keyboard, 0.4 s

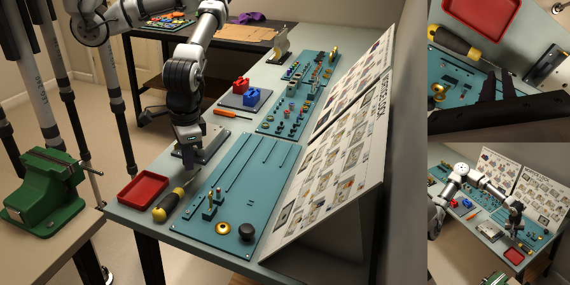R -71 474 615, -1 100 1, -32 -1 95, 13. Camera 529, -1 56 83, 100 2 0

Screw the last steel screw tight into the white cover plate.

> d3 f2 s58 q37
